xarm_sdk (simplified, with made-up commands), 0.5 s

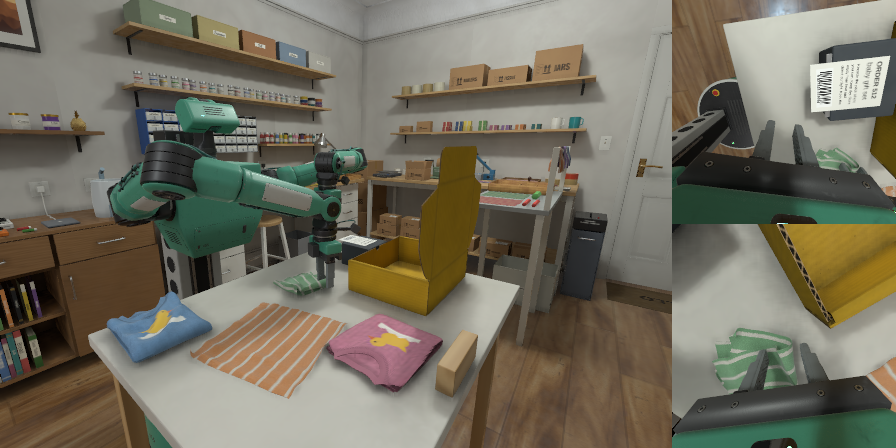R 557 39 28, 1 -1 -100, 92 -38 1, 45. L 396 241 130, -1 0 -100, 95 -30 -1, 26. Base. Camera 1094 -590 401, -60 76 -25, 78 62 0
right.set_servo_cartesian([556.9, 39.1, 27.6, 179.2, 0.2, 67.4])
right.set_gripper_position(349)
left.set_servo_cartesian([395.9, 240.8, 129.8, -179.6, 0.3, 72.7])
left.set_gripper_position(201)
base.move(0.0, 0.0, 0.0)

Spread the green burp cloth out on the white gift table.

right.set_servo_cartesian([557.2, 39.0, 27.6, 179.3, 0.2, 67.4])
right.set_gripper_position(210)
left.set_servo_cartesian([396.1, 240.6, 129.7, -179.6, 0.3, 72.9])
base.move(-0.1, 0.2, 0.0)
